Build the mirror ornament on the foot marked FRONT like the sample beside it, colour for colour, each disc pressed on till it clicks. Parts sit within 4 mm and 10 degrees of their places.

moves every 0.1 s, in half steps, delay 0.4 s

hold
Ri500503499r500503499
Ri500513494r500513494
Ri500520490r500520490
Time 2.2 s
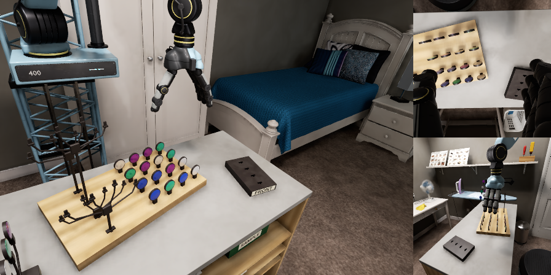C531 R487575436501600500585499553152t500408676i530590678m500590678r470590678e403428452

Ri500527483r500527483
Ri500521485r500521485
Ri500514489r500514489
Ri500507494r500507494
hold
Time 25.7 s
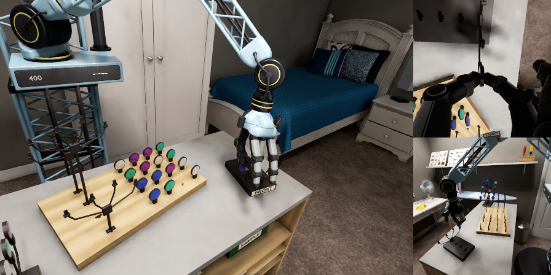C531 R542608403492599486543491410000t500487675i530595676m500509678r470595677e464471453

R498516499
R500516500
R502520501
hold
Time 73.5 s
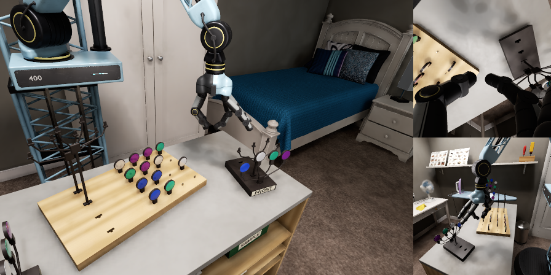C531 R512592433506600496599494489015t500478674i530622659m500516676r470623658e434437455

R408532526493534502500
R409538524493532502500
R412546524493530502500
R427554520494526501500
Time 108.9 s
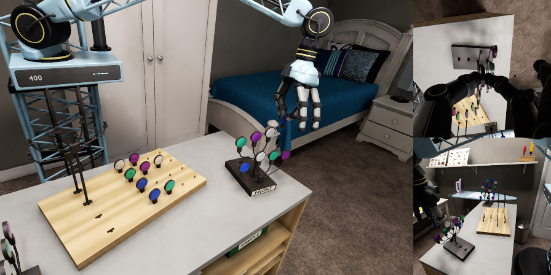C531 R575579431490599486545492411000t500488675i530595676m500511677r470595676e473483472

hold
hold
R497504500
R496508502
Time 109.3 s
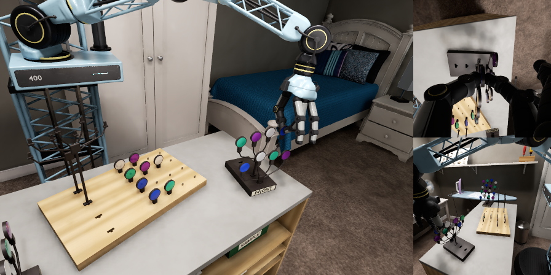C531 R576588431491599486544491411000t500488675i530595676m500511677r470595676e475488472

R496510502
R497510500
R500510500
R500510500
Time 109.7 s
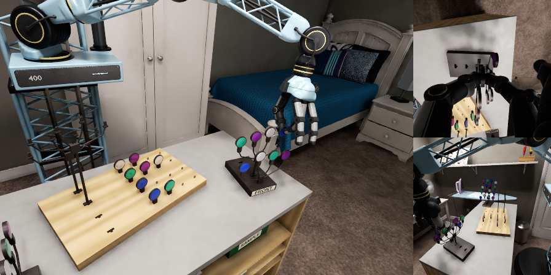C531 R576589431491599486544491411000t500488675i530595676m500511677r470595676e475488472

R500512500
R498512499
R498508499
hold
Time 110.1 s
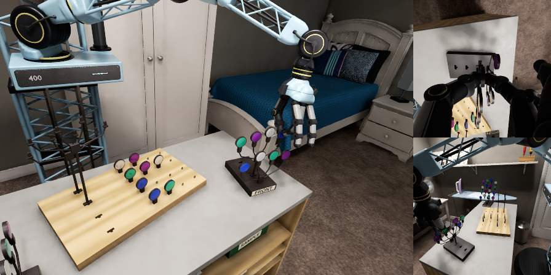C531 R576591431491599486544491411000t500488675i530595676m500511677r470595676e475488472

hold
R500498500
R500500500
R503506502
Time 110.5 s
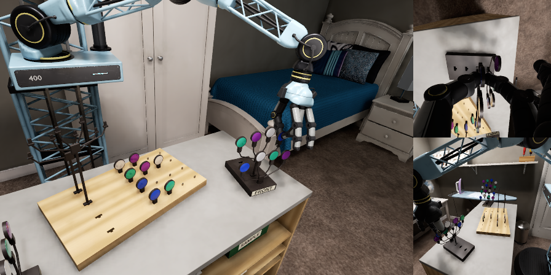C531 R575593431491599486544491411000t500488675i530595676m500511677r470595676e476489472

R505512504
R506518502
R504518501
R500516500
R500518500
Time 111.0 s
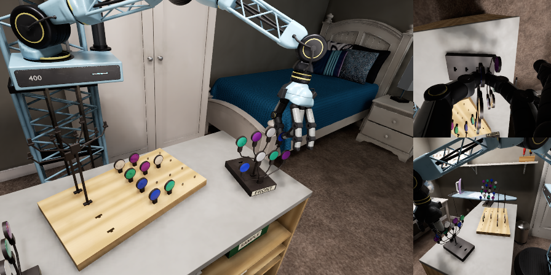C531 R576594431491599486544491411000t500488675i530595676m500511677r470595676e476490472

R498518499
R497516498
R492504497
R491494496
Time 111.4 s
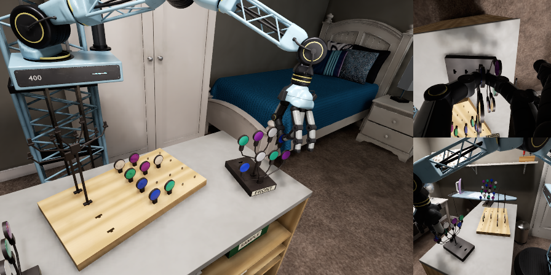C531 R577596432492599486544491411000t500489674i530595676m500511677r470595676e477492472

R492490497
R497490498
R498492499
hold
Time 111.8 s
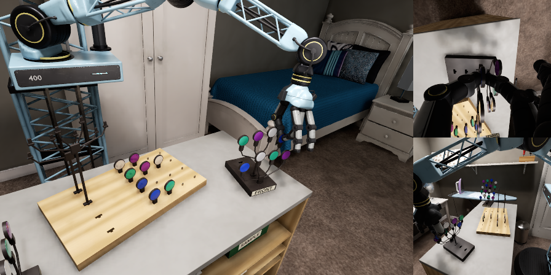C531 R576595432491599486544491411000t500489674i530595676m500511677r470595676e477492472

hold
hold
R500500500t500513494m500479490
R500502500t500501500m500499500
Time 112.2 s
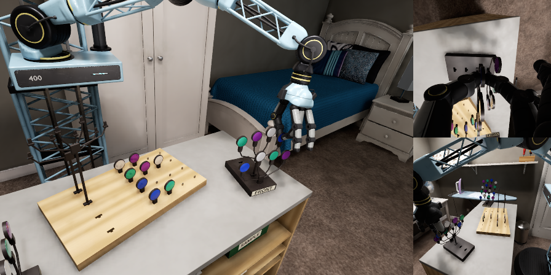C531 R576594431491599486544491411000t500489675i530595676m500511677r470595676e476490472

Rt500499500m500501500
R499498502
R499488502t500500499
R498472499t500499499m500500499
R497452498t500495499i500502499m500504499r500502499
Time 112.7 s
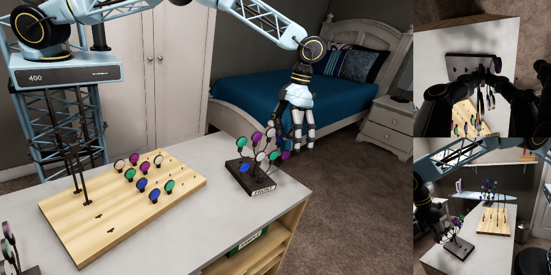C531 R576595431491599486544491411003t500487675i530595676m500513678r470595676e476490472

R488438496t500489500i500514493m500509500r500516492
R463438490t500487501i500520489m500512501r500520488
R435446484t500487501i500519488m500513501r500520487
R412460477t500487501i500515489m500512501r500511491
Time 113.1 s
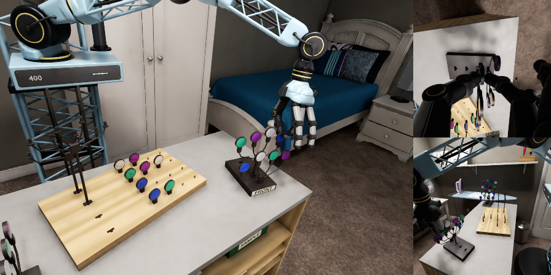C531 R576591431491599486544491411005t500486675i530595676m500514677r470595676e476489472

R400474473t500488500i500510492m500512500r500510492
R396484472t500488500i500507495m500511500r500509492
R394488471t500488500m500511500r500508493
R393488470t500488500i500501499m500511500r500505496
